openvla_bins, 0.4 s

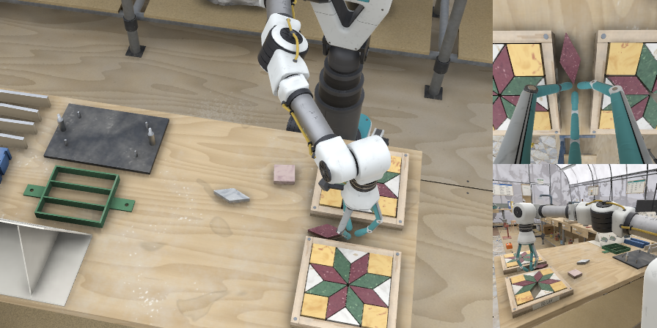R 253 162 1677, 0 61 79, 67 -59 45, 13, tips 0 -13 199, 11 6 199, -11 6 199. Base. Camera 1446, -1 -61 -79

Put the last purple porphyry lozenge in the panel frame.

106 125 131 128 128 128 19 128 128 128 128 128 128 128 128 128 128 128 128
